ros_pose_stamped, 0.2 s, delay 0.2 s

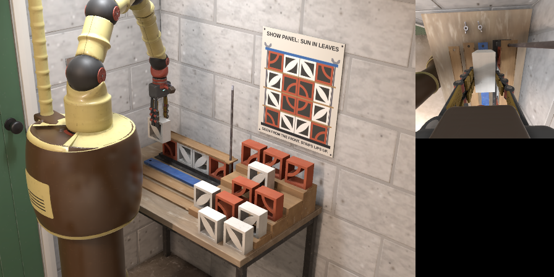R 566 295 236, -1 0 -100, 100 8 -1, 48. Base. Camera -917 -1638 1255, 61 67 -41, 74 -67 1
pose: {position: {x: 0.5661, y: 0.2953, z: 0.2360}, orientation: {x: -0.678, y: -0.735, z: 0.003, w: 0.002}}
gripper: {position: 0.0485}
base: {forward: 0.0000, left: 0.0000, turn_left: 0.000}

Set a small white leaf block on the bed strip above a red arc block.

pose: {position: {x: 0.6426, y: 0.2896, z: 0.2536}, orientation: {x: -0.678, y: -0.735, z: 0.000, w: -0.001}}
gripper: {position: 0.0382}
base: {forward: 0.0002, left: -0.0001, turn_left: 0.000}
